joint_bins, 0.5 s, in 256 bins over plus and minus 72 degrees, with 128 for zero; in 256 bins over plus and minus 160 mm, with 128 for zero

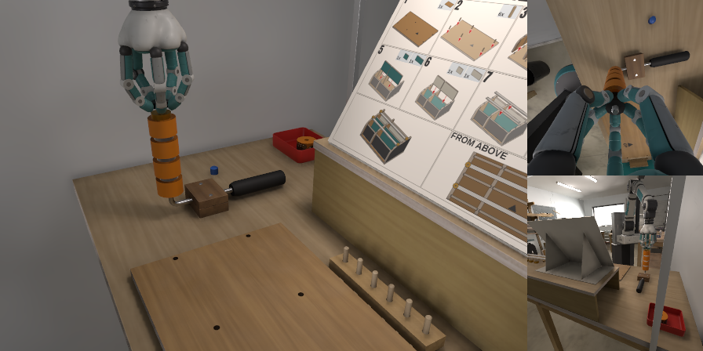R joints 13 21 104 0 55 98, 564 -114 225, 0 0 -100, -35 -94 0, 22, tips 0 -18 146, 19 -6 146, 11 15 146, -12 16 146, -18 -6 146. Torso joints 672. Base. Camera -80 -498 455, 85 27 -45, 30 -96 0

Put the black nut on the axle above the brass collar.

128 128 129 128 127 221 11 128 128 128 128 128 128 128 128 128 128 128 128 128 128 128 128 128 128 128
